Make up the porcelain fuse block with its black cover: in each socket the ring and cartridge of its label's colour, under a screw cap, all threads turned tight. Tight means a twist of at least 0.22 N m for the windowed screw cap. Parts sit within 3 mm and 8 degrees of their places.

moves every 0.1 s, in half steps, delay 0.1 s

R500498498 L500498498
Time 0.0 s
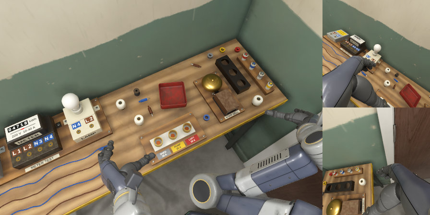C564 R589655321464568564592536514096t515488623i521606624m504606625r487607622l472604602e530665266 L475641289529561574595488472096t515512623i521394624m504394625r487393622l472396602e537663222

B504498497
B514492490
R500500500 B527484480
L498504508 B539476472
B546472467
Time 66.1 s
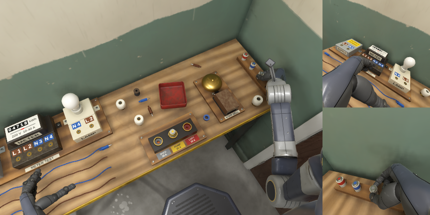C564 R602698385472577557590500545006t515532624i515562625m507544568r490540561l479540555e588676266 L416668274528557577594500466096t515512623i521394624m504394625r487393622l472396602e494676214

R499464496
R484454488500492502500
R466446478500482502500m500501498r499501498l500501498
R448446464502472500500
R436450456502466500500
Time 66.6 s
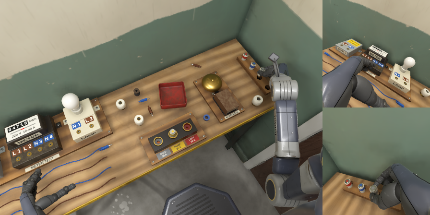C564 R599689383469577556588501548006t515532624i515562625m507544565r491540558l479540553e588676266 L416668274528557577594500466096t515512623i521394624m504394625r487393622l472396602e494676214

R430458452502462500500m500501498r500501499l500501499
R430464454500462502500
R432470457500462502500
R435476458500460502500t503519494r500502499
R437480458502460502500
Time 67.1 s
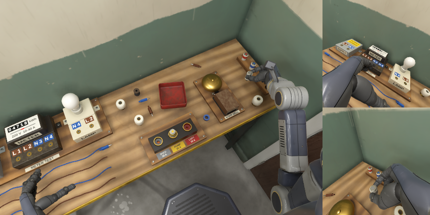C564 R578677370450576542565500576007t515532624i515562625m507545562r490542556l478542551e590675258 L416668274528557577594500466096t515512623i521394624m504394625r487393622l472396602e494676214

R437482460502462502500
R437484460500462502500
R439486460500462502500
R438488462500462502500
R438490462500462502500
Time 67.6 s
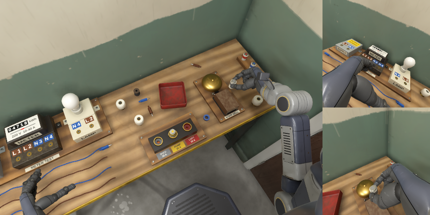C564 R560672358438575522534501594007t515532624i515562625m507545562r490543555l478542551e591675255 L416668274528557577594500466096t515512623i521394624m504394625r487393622l472396602e494676214

R438492462500462502500
R438494462502462502500
R438494462502462502500
R438496462500462500500
R437498462500462500500
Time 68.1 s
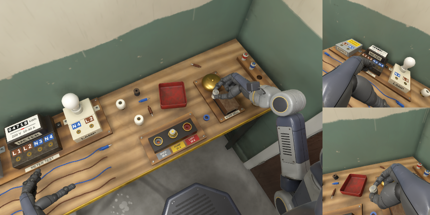C564 R543670347433574499498500600007t515532624i515562625m507545562r490543555l478542551e592675257 L416668274528557577594500466096t515512623i521394624m504394625r487393622l472396602e494676214

R437500460500462502500
R437502460498462502500
R435504462500462502500
R433508459500462502500
R431510459500462502500
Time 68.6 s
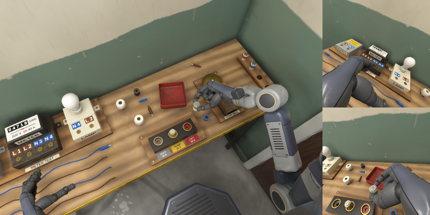C564 R525671336438574474463501593007t515532624i515562625m507545562r490543555l478542551e591676264 L415668274528557577594500466096t515512623i521394624m504394625r487393622l472396602e494676214

R430512456500462502500
R428514456500462502500
R426522456500464500500
R424528455500464500500t501519493
R430536456500466502500
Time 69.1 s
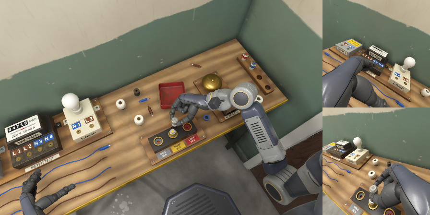C564 R506675323450573454433501574007t515532624i515562625m507545562r490543555l478542551e588676272 L415668274528557577594500466096t515512623i521394624m504394625r487393622l472396602e494676214

R439540460498470502500
R460538475500480502500
R480532488500490500500
R495518493500496500500
hold
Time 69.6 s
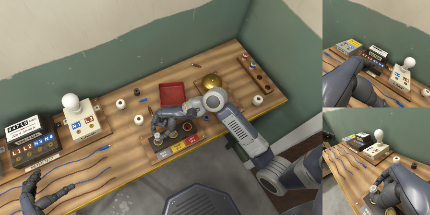C564 R492685314462573442417502556007t515532624i515562625m507545562r490543555l478542551e584676278 L415668274528557577594500466096t515512623i521394624m504394625r487393622l472396602e494676214

hold
R502498500
hold
hold
R504512499
R507524497500498500500
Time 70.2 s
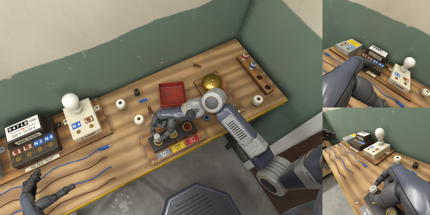C564 R492686314463573442417501556007t515532624i515562625m507545562r490543555l478542551e584676278 L415668274528557577594500466096t515512623i521394624m504394625r487393622l472396602e494676214

R507524497
R504516499
R502510498
hold
hold
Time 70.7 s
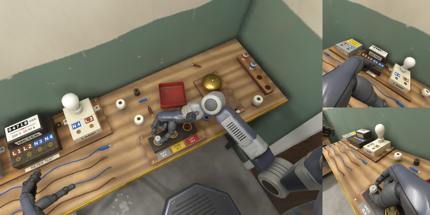C564 R492691314463573442417501555007t515532624i515562625m507545562r490543555l478542551e585676276 L415668274528557577594500466096t515512623i521394624m504394625r487393622l472396602e494676214

R502506498t503528488i505472487m499500501r500500501
R502510498t504531486i506469485
R504514499t503532486i506468484
R504514499r499500500
R505516497t503531486
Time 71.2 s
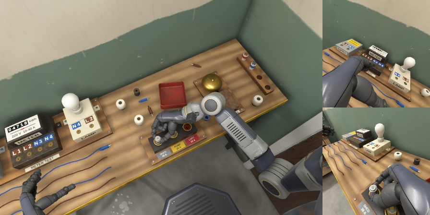C564 R493692314463572442417501555006t516533624i516562625m506545563r490543556l478542551e585676276 L416668274528557577594500466096t515512623i521394624m504394625r487393622l472396602e494676214

R505520497
R503522497
R505520495
R505520495
R503518495
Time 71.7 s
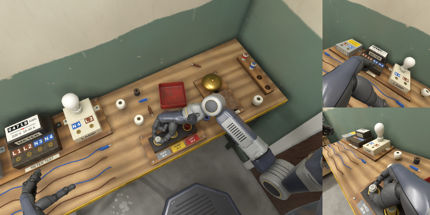C564 R493694314462572442417500555006t517533623i517562625m506545563r489543556l478542551e586676275 L416668274528557577594500466096t515512623i521394624m504394625r487393622l472396602e494676214

R501508496
R501498496
R501498496
Rt503532485
hold
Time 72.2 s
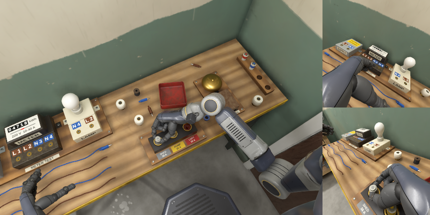C564 R493693314463573442417501555006t516533624i516562625m506545563r489543556l478542551e586676276 L415668274528557577594500466096t515512623i521394624m504394625r487393622l472396602e494676214

hold
hold
Rt502522492i503478492
R500498498t500505499i500495499
Rt500499500i500501500
R502494498t500498500i501502500
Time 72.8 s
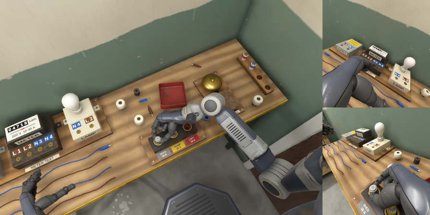C564 R493693314463573442417501555007t516532624i516563625m506545563r489543556l478542551e585676276 L415668274528557577594500466096t515512623i521394624m504394625r487393622l472396602e494676214

R504480499t500497500i500503500
R509462504500502500500t500500499i500499500
R530452523502514498500t500493500i500505500m500499502r500499501l500499501
R552450542504524499500i500504500m500499505r500500503
R568460553505532497500i499505500m500499507r500499504l501498505
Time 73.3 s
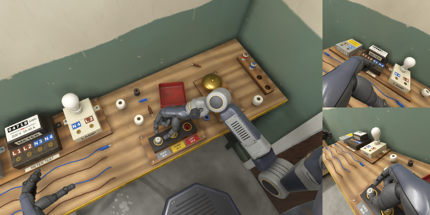C564 R497685317460574446420502561014t516527624i516567625m506545564r490543557l478541551e585676276 L415668274528557577594500466096t515512623i521394624m504394625r487393622l472396602e494676214

R574470557505536495500m500499507l501499503
R574478557505536495500t499499500r501497504l500500504
R570482556503536495500m500499503r501498504l500499504
R566486553503536495500m500500502r500499504
R563490550504538493500m500500502r500501503l501499503
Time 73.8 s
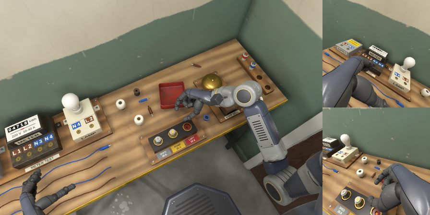C564 R515678334448577464445501583019t515523624i515571625m506543572r490540563l478539557e588676271 L416668274528557577594500466096t515512623i521394624m504394625r487393622l472396602e494676214

R561490548504538493500m500501502r500500502
R561490548504536493500
R559492547504536493500
R557494547503536495500
R558496545501538494500
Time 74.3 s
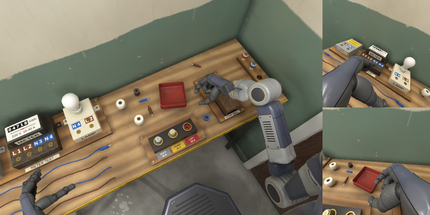C564 R531676349444582486477501597019t515523624i515571625m506544574r490540566l479539559e589676269 L416668274528557577594500466096t515512623i521394624m504394625r487393622l472396602e494676214

R558496545502538492500
R556496547502536492500
R554498546500536492500
R554498546500538492500
R556498547500538492500
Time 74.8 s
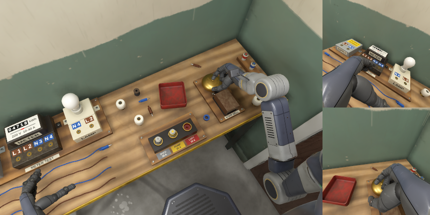C564 R546675362449586505512501599019t515523624i515571625m506544574r490540566l479539559e588676271 L416668274528557577594500466096t515512623i521394624m504394625r487393622l472396602e494676214

R556500547499538494500
R556500547497538493500
R555502549497536493500
R555502551497536493500
R557504551497538493500
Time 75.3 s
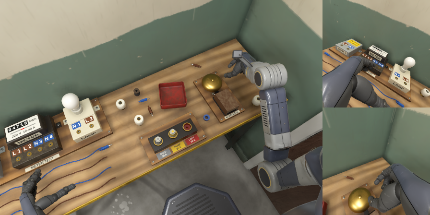C564 R561676377459589520546501589019t515523624i515571625m506544574r490540566l479539559e584676278 L416668274528557577594500466096t515512623i521394624m504394625r487393622l472396602e494676214

R559504551497538493500
R560508554495538493500
R562510556495536493500
R563512560495536495500
R563516560495536495500e478478557
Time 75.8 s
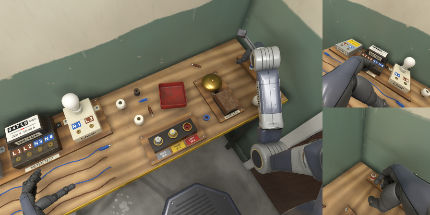C564 R578678392473592528574501568019t515523624i515571625m506544574r490540566l479539559e580673291 L416668274528557577594500466096t515512623i521394624m504394625r487393622l472396602e494676214

R559524560495534495500
R550530554497530495500
R535530538498522498500
R518526522500512498500
R507516508500506498500
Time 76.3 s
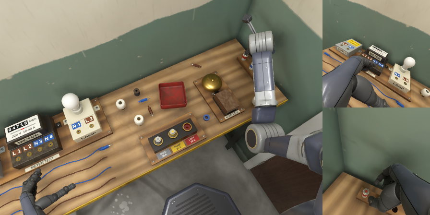C564 R590685406483594530588501547019t515523624i515571625m506544574r490540566l479539559e576668305 L416668274528558577594500466096t515512623i521394624m504394625r487393622l472396602e494676215

R502504500500502500500
R500500498
hold
hold
hold
R498516502
